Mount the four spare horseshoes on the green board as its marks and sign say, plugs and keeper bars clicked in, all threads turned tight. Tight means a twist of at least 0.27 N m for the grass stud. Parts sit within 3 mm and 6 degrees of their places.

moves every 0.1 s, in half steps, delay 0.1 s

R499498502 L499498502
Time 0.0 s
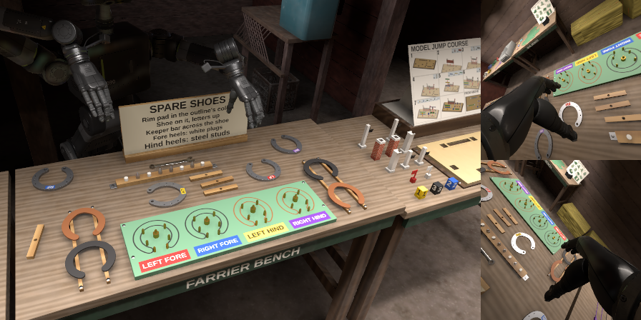C536 R407654513500600500569500428096t515488623i521606624m504606625r487607622l472604602e311596532 L514671542500600500431500572096t515512623i521394624m504394625r487393622l472396602e505661628

R499492502 L499492502
R498478503e500480504 L498478503e492498490
R498462503e499458509 L498460503e485490486
R498446503498500499500e499446509 L498444503498500499500e482478484
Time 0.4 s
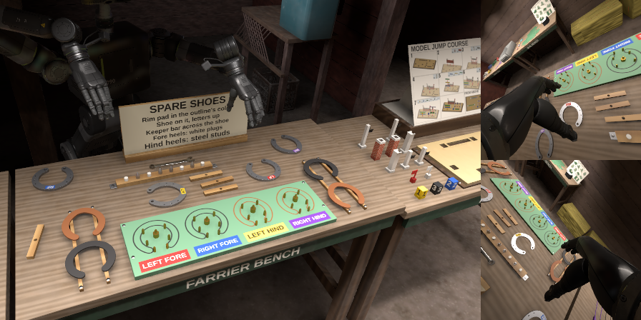C536 R406652513500600500569500428096t515488623i521606624m504606625r487607622l472604602e310595533 L513669542500600500431500572096t515512623i521394624m504394625r487393622l472396602e505661628

R500444504e500446507 L499444502e484470485
R501446503e501448506 L501448503e486468489
R502450501e502448504 L502452501e486466489
R500454500e502450501 L502454501e488468490
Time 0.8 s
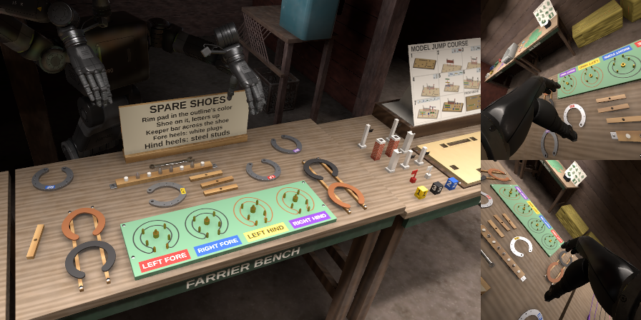C536 R406641513501600500569499428096t515488623i521606624m504606625r487607622l472604602e310584535 L513658542500600500431501572096t515512623i521394624m504394625r487393622l472396602e501655625

R500454500e502450501 L500456500e487470487
R500462500e503452499 L499464502e488474490
R501476503e504464498 L499476502e488488490
R500492504502500501500e504482498 Le491500492
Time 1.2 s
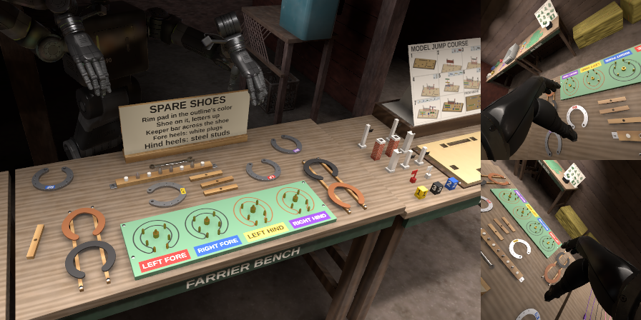C536 R407633513501600500569499428096t515488623i521606624m504606625r487607622l472604602e310574535 L513650542500600500431500572096t515512623i521394624m504394625r487393622l472396602e499649623

hold
L501498503
R499494502 L500496504500500500500
hold
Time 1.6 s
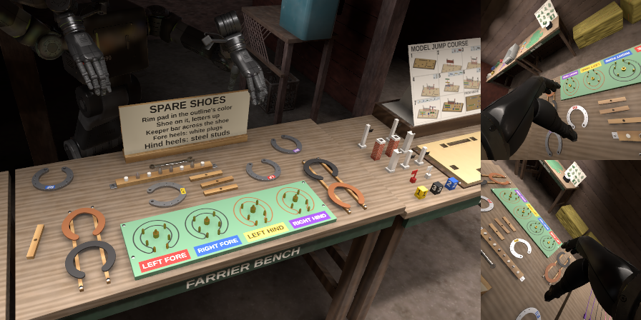C536 R407633513500600501569500428096t515488623i521606624m504606625r487607622l472604602e311572534 L514650542500600500431500572096t515512623i521394624m504394625r487393622l472396602e498650622

hold
L499496502 B505505495
B514513485
B524521474
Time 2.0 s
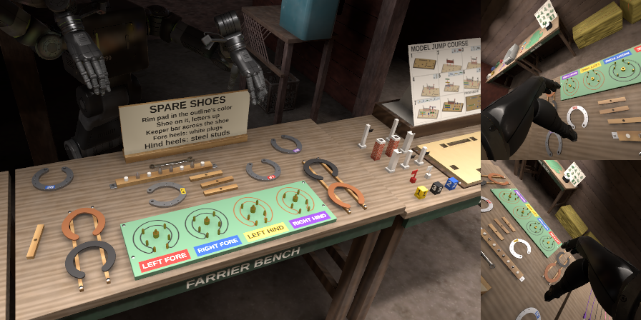C536 R406632513501600501569500427096t515488623i521606624m504606625r487607622l472604602e311572535 L513649541501600500431501573096t515512623i521394624m504394625r487393622l472396602e499650621

B533529465
B540535458
B546539452
B548541450
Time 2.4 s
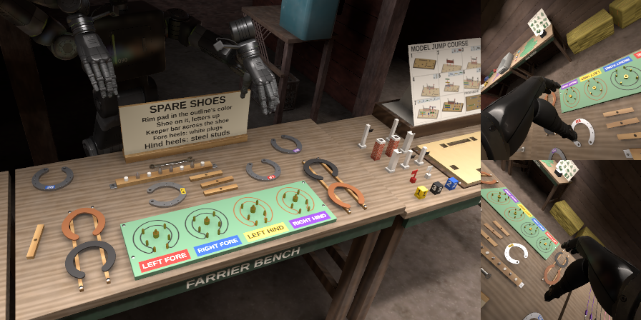C536 R415632509500600500560500420096t515488623i521606624m504606625r487607622l472604602e322572540 L525649525500600500440500580096t515512623i521394624m504394625r487393622l472396602e516650609

B549542449
B546539451
B542536455
B536531461
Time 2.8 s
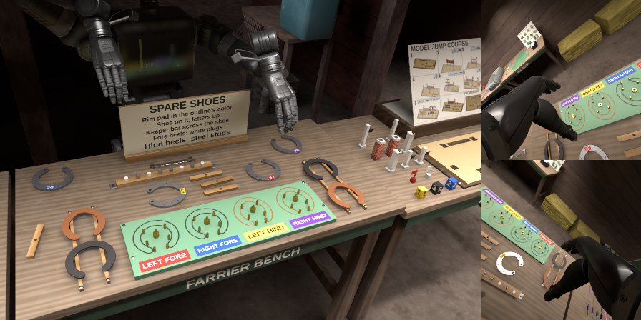C536 R425632502500600500548500412096t515488623i521606624m504606625r487607622l472604602e336572547 L536650501500600500452500588096t515512623i521394624m504394625r487393622l472396602e539649585

B529525469
B520518479
B509509490
hold
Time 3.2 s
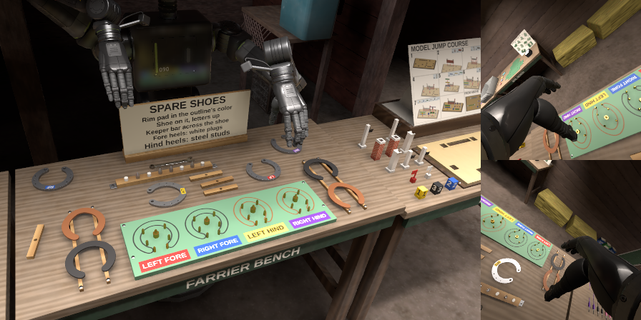C536 R431633497500600501540501408096t515488623i521606624m504606625r487607622l472604602e346572551 L541650487500600500460500592096t515512623i521394624m504394625r487393622l472396602e552649569

hold
hold
hold
hold
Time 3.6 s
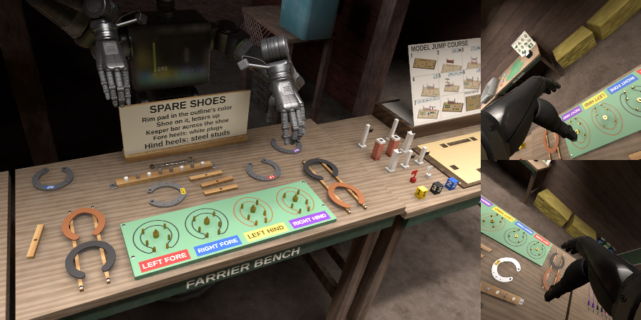C536 R428632498501600500540500408096t515488623i521606624m504606625r487607622l472604602e347572551 L539649488500600500460500592096t515512623i521394624m504394625r487393622l472396602e553649568

hold
hold
hold
hold
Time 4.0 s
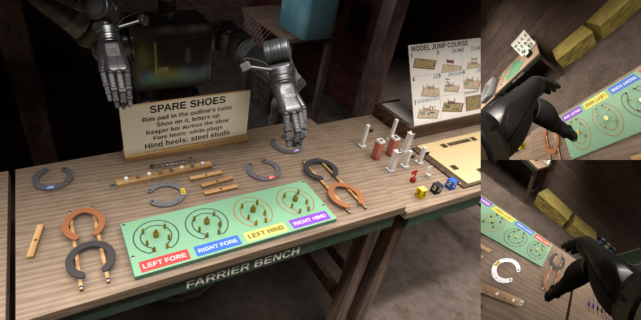C536 R430633497500600501540500408096t515488623i521606624m504606625r487607622l472604602e347572551 L540650488500600500460500592096t515512623i521394624m504394625r487393622l472396602e553649568

hold
R497496497
R488490489498502498500 L502500500
R473484482497506495500
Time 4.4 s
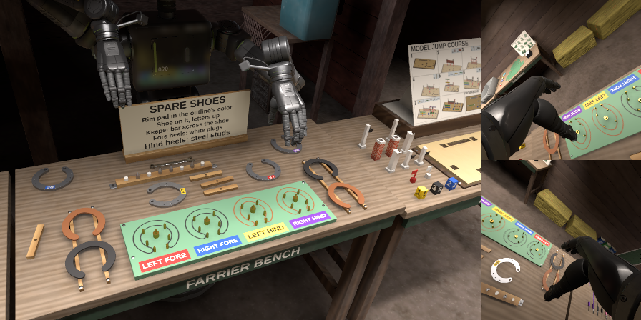C536 R429632497500600500540500408096t515488623i521606624m504606625r487607622l472604602e347572551 L540649488500600500460500592096t515512623i521394624m504394625r487393622l472396602e553649568

R459478474495510495500e469518518
R444472467494510492500e464522523
R431470462492512492500e454534524
R419472459492514490500e446546523
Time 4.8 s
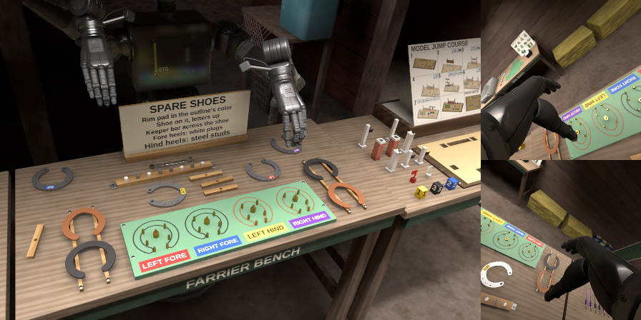C536 R420628491505600497534495406096t515488623i521606624m504606625r487607622l472604602e341576553 L540649488500600500460500592096t515512623i521394624m504394625r487393622l472396602e553650568

R410478455492514488500e444556522
R404484454495514487500e442566520
R403496456497512487500e446576514
R405510458499510487500e449586507
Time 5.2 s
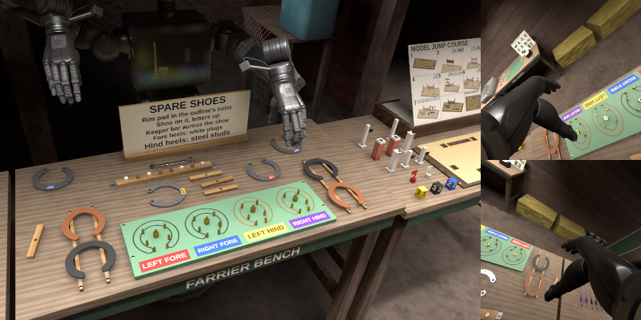C536 R402624481514599492524489404096t515488623i521606624m504606625r487607622l472604602e330587558 L540649488500600500460500592096t515512623i521394624m504394625r487393622l472396602e553649568

R411524459501506488500e455594498
R423538458503502488500e464598488
R442552458504498491500e475600476
R464562457504494493500e487596464
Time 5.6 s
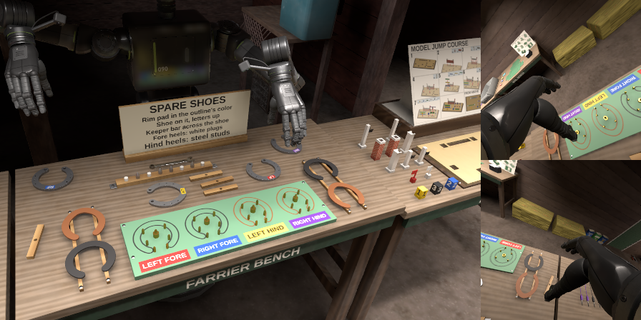C536 R385630472523597492520488403096t515488623i521606624m504606625r487607622l472604602e320606557 L540649488500600500460500592096t515512623i521394624m504394625r487393622l472396602e553650568

R489566459505488495500e501590451
R512568458504482499500e509584443
R532564460504478501500
R550558462503476505500e532564429
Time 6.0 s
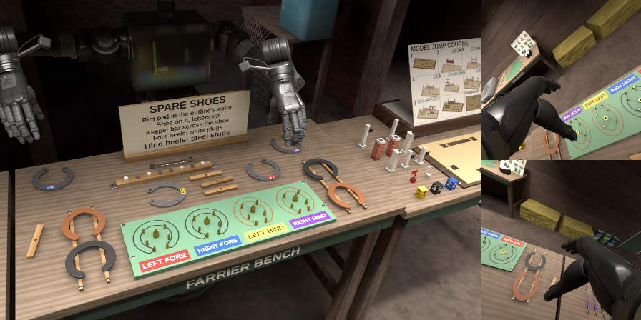C536 R384644463526596498529490405096t515488623i521606624m504606625r487607622l472604602e320625549 L540649488500600500460500592096t515512623i521394624m504394625r487393622l472396602e553650568

R559550464502474509500e539554427
R569540468499472512500e545534428
R574530472497470514500e548516431
R573518477497472516500e549506437
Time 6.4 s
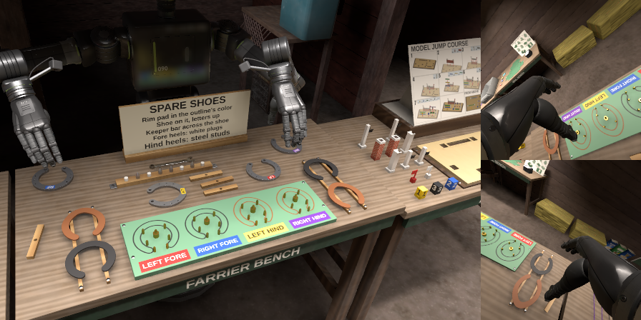C536 R395654456520598504547494412096t515488623i521606624m504606625r487607622l472604602e327636534 L540650487500600500460500592096t515512623i521394624m504394625r487393622l472396602e553649568

R567512482494474517500e547500445
R561506485492476517500e546496451
R554502488493480515500e540490460
R543498489495484513500e537486465
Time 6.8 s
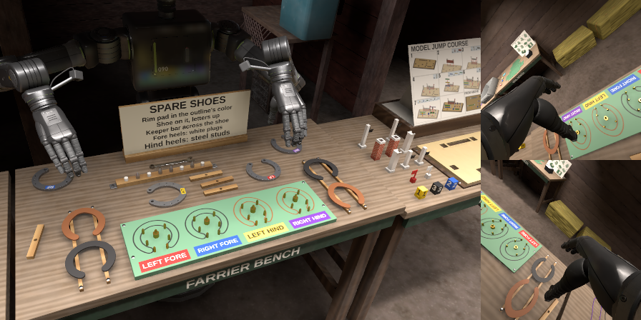C536 R408657451508600503563497422096t515488623i521606624m504606625r487607622l472604602e337636523 L540649488500600500460500592096t515512623i521394624m504394625r487393622l472396602e553649568

R536494494495486511500e531488472
R525494497496490509500e523492481
R514496501497494505500
R506496501
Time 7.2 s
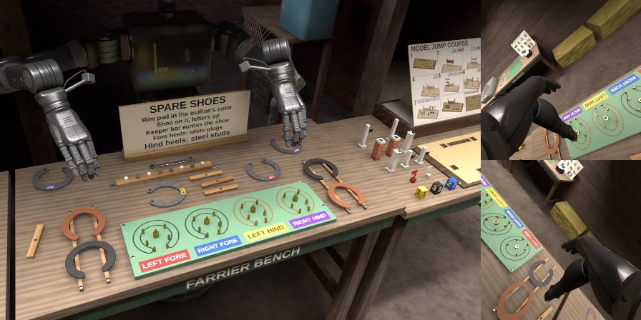C536 R414657450500600501569500428096t515488623i521606624m504606625r487607622l472604602e343634517 L540649488500600500460500592096t515512623i521394624m504394625r487393622l472396602e553650568

hold
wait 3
R503496505
R503494507
hold
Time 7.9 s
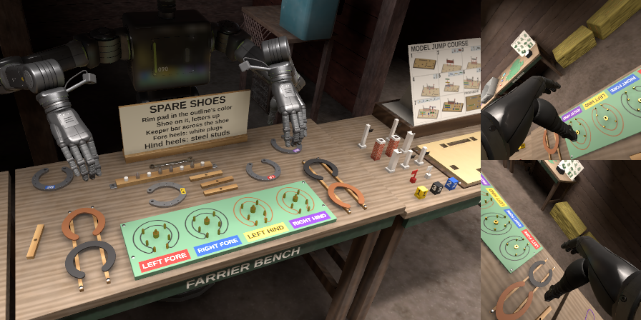C536 R415657449500600500570500428096t515488623i521606624m504606625r487607622l472604602e344634517 L540649488500600500460500592096t515512623i521394624m504394625r487393622l472396602e553650568

R501494504
hold
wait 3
Ri501500500r500489501l500498501
Ri502500500m501500500r500458494l502476507
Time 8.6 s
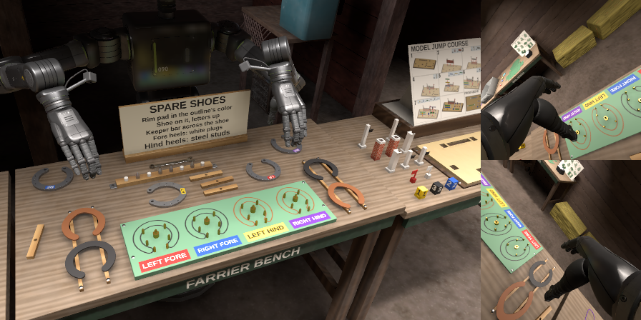C536 R415656450500600500570500428096t515488623i521606624m504606625r487607622l472604602e344634517 L540649488500600500460500592096t515512623i521394624m504394625r487393622l472396602e553650568

Ri502500500m502500500r502437467l506446496
Rm502500500r503451448l507440468
Rl505463455
Rl501490466
